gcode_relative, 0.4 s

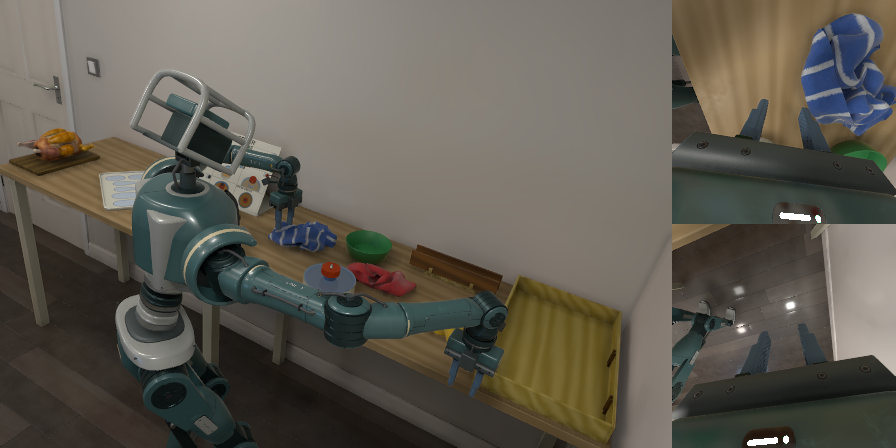R 469 -590 151, -1 0 -100, 44 -90 0, 40. L 428 251 132, 0 0 -100, 95 31 0, 44. Base. Camera -278 -1100 941, 50 73 -46, 85 -50 13

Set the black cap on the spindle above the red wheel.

T2 G91 G1 X-16.3 Y91.4 Z-7.8 A0.1 B0.4 C14.8 S43.6
